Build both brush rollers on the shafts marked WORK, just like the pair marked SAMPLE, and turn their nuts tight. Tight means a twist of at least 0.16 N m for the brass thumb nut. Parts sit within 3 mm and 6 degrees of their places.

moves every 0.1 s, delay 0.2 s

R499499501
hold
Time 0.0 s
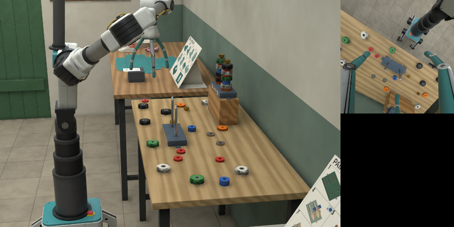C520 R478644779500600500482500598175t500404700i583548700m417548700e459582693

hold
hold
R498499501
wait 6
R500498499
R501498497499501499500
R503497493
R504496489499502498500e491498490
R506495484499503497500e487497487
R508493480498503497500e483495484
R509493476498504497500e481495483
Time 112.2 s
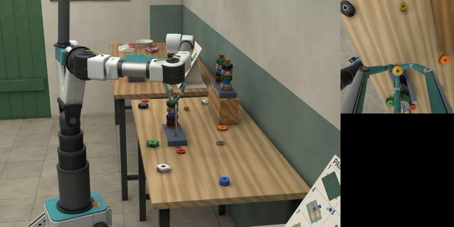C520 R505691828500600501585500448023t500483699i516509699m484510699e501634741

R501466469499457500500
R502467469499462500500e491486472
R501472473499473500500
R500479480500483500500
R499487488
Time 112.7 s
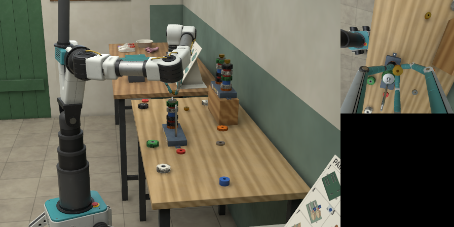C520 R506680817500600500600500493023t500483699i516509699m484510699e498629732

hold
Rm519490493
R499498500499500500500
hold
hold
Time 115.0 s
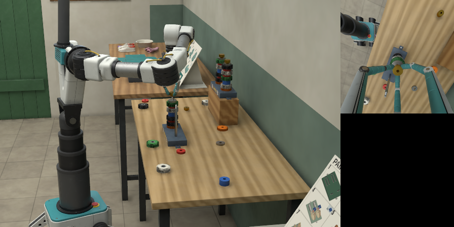C520 R502680806500600500600500500023t500483699i516509699m484510699e494630721

R498505501
R498505500
R498505500
R499505500i481490492m519490493
R499505501
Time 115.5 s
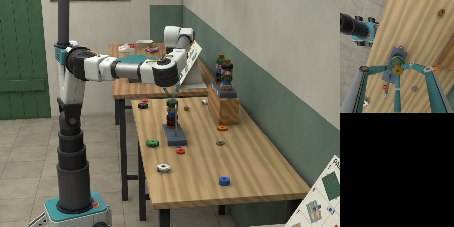C520 R502683806500600500600500500023t500483699i516509699m484510699e494631721

hold
R499499500
hold
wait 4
R499499501500523500500
R498499502500547500500i480490492m520490492
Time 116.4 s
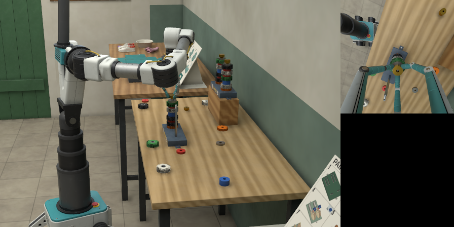C520 R502684806500600500600500500023t500483699i516509699m484510699e494631721

R499499502500566500500t500514495i479490492
R499499502500574500500i478491492m519488492
R499499502500576500500t500514496i478493492m519486492e499498498
R499499502500578500500
R499499502500578500500
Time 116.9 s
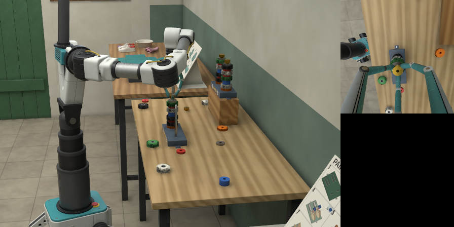C520 R503684807500600500578500438023t500484698i516508699m485512699e494631721

R499499501500578500500i477493492m518485492e498496496
R499499501500578500500
R499499501500578500500i478494492
R499499501500578500500
R499499501500578500500
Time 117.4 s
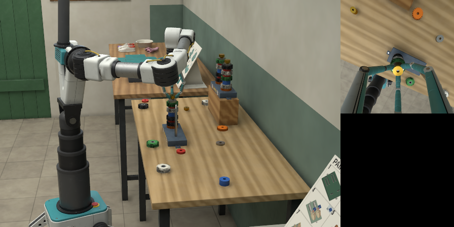C520 R503684807500600500485500401023t500484699i516508699m485512699e494629721

R499499501499578500500i477494492m518484492e499497498
R499499501499578500500
R499499501499578500500
R499499501500578499500
R499499501500578499500
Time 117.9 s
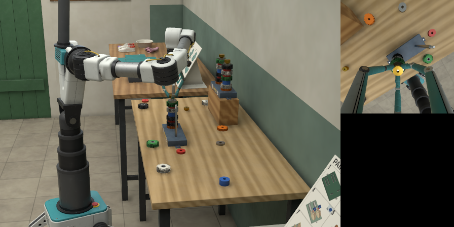C520 R503684806500600500407499464023t500484699i516510699m484510699e494628721

R499499501500578499500e497496494
R499499501500577500500i478491492m520488492
R499499501500578500500
R498499501500578500500
R498499501500574500500
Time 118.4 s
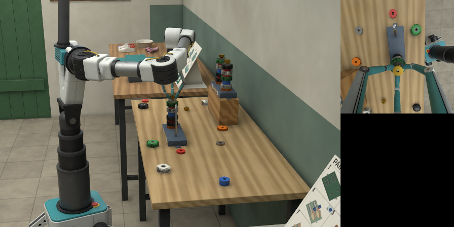C520 R503684806500600500429500570023t500484699i515510699m484510699e493627720

R499499501500554500500
R499499501500532500500
hold
hold
Ri479490492m520489492
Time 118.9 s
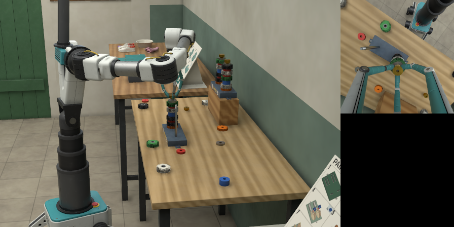C520 R503684806499600500488500599023t500484699i515510699m484509699e493627720

hold
R499499502500499499500t500510497i484492495m515492495
R499499502500496499500t500503499i494498498m505497498
R499499502500491499500t500499500i500501500m499500500
R499499501500480500500t500499500i501501500m499501500
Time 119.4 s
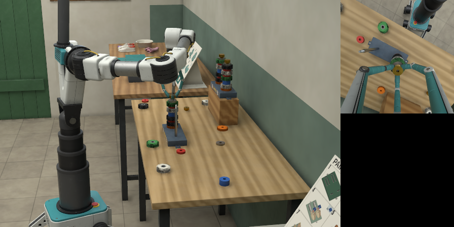C520 R503684806500600500489500599024t500482699i516510699m483509699e493627720

R499499501500468500500t500499500i501501500m499501500e499501498
R499499501500452500500t500498500i501501500m498502500
R498498502500438500500t500495500i504502500m496503500
R498498502500429500500t500495500i504501500m497502500e499501497
R498498501500425500500
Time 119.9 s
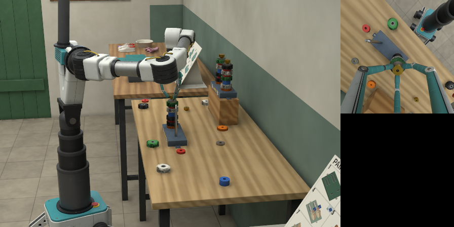C520 R503684806500600500447500585032t500479699i519512699m480512699e493627720

R498498501500424500500t500498500
R498499501500423500500
R499499501500423500500
R499499501500423500500
R498499500500423500500e499503497
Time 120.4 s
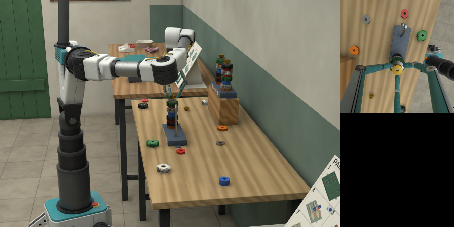C520 R503684806499600500400499499037t500475699i522513699m479512699e494628720

R498499500501423499500
R498499500501423500500
R499498501501423500500
R499499501500423500500e499502497
R499499501500423499500m499500500
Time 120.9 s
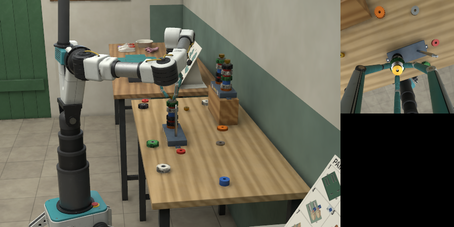C520 R503684806500600500450500413037t500475699i522513699m479512699e494630720

R498499500500423499500
R498499500500423500500
R499499500500423500500
R499499501500423500500
R499498501500423500500e499502497
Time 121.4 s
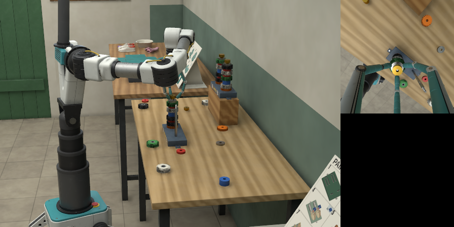C520 R503684806500600500550500413038t500475699i522513699m478512699e494631721

R498499501500422500500
R498498501500422500500
R498499501500423500500
R499499501500423500500
R499499500500423500500e499503498
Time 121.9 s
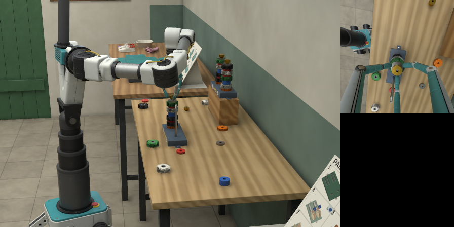C520 R503684807500600500600500509038t500475699i522513699m478512699e494632721

R499499500500423500500
R499498500500427500500
R498499500500446500500
R499499501500468500500
hold
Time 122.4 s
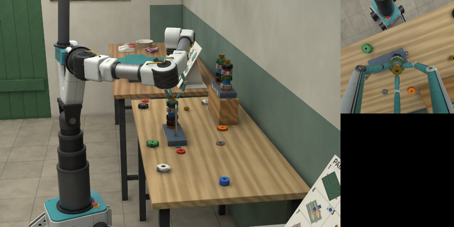C520 R503684806500600500556500583038t500475699i522513699m478512699e494633721

hold
hold
hold
Rt500502500i499499500m502499500
Rt500507500i494496500m507496500
Rt500501500i499499500m502499500
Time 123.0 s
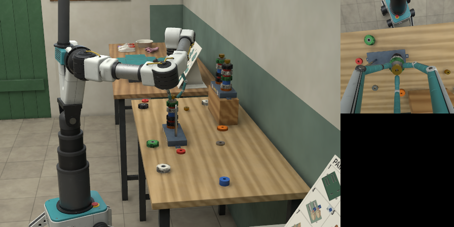C520 R503684806500600500546500589037t500475699i522513699m478512699e494633721

Rt500506499i492495498m508496498
Rt500499500i497499500m503499500
Rt500498501i498499501m499501501
Rt500503499i497498499m504497499
Rt500511497i488493496m513493496
R498499500t500517495i481489492m520488492
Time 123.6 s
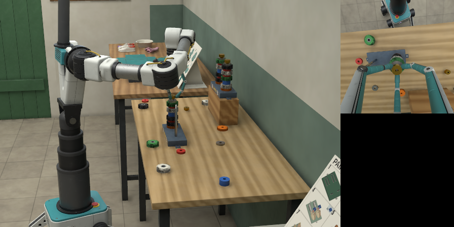C520 R503684806500600500546500589023t500481699i515509699m485509699e494633721

Rt500512496i485491494m516491494
R498498500500504500500t500512496i485491494m515490494
R498498500500524500500i485490494e498497496
R498498500500548500500m516489493
R498498501500567500500t500512496i484490493
R498498501500577500500t500513496i483490493m516488493
R498498501500580500500i482489493m517487493
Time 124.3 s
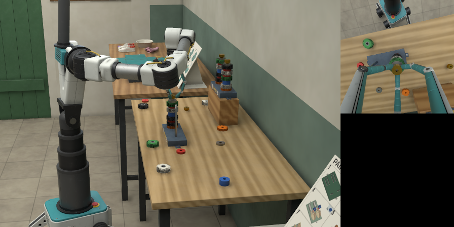C520 R503684806500600500569500572023t500481698i515509699m485510699e494632721

R498498501499581500500m518488492e499496498
R498498501499582500500i483489493
R498498501500582500500
R498498501500582500500
R498498501500582499500
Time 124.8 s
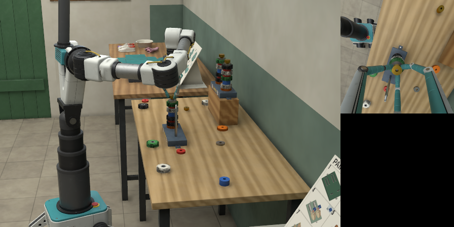C520 R503684806500600500596500474023t500481698i514509698m485510699e494631721

R498498502500582500500e498497496
R498498502500581500500
R498498502500581500500
R498498502500581500500m517486492
R498498502500582499500e498497496
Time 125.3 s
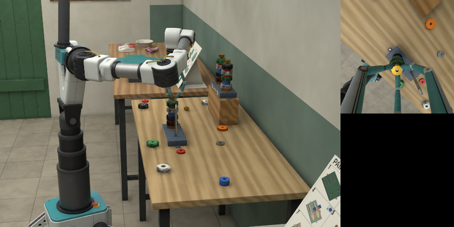C520 R503684806499600500510500400023t500482698i515509698m486510699e494630720

R499498502500582499500
R499498502500582500500
R499498502500582500500
R499498502500582500500e498496497
R499498502500582500500
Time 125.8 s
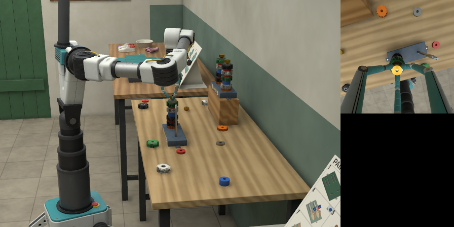C520 R503684806500600500422500437023t500481698i515509698m486510699e494629720

R500498502500582500500
R500499501500582500500
R500498501500582500500
R500498501499581500500e498495496
R499498501499581500500
